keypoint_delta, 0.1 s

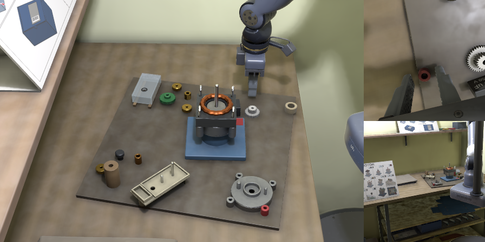R 165 910 1184, 0 100 0, -8 0 -100, 34. Camera 942, -1 65 76, 100 2 0

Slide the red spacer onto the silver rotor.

R500508500
